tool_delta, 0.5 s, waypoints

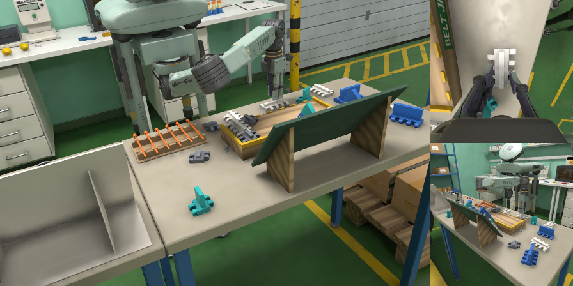R 174 563 1296, 0 100 0, -48 0 88, 32. Base. Camera 1462, -5 51 86, 99 10 0

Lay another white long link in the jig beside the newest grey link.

R501500522500499500500 B500500500
